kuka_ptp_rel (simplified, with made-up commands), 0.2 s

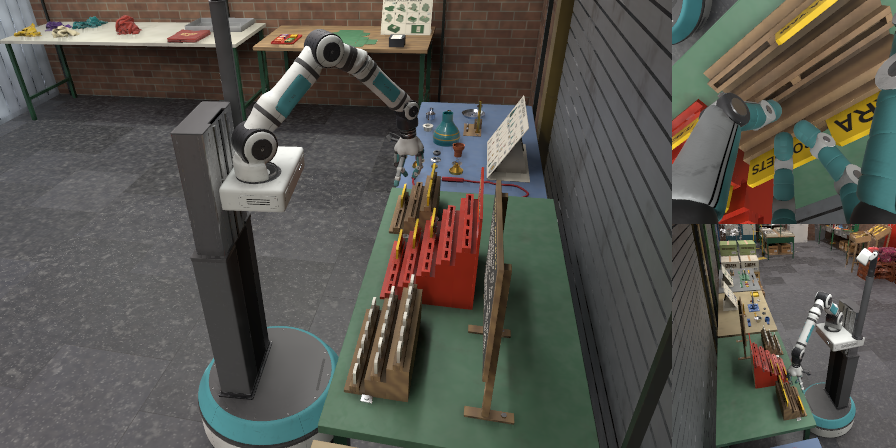R joints -38 40 95 -5 41 46, 535 348 194, 8 0 -100, 99 -9 8, 19, tips 0 -17 147, 112 -36 130, 10 14 147, -10 14 147, -113 -37 129. Torso joints 796. Base. Camera 569 -1501 1144, -15 83 -54, 99 15 -5

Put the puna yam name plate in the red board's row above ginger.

PTP_REL {A1 -3.96, A2 3.65, A3 -3.65, A4 -0.98, A5 0.06, A6 4.82}
GRIP(18.8)
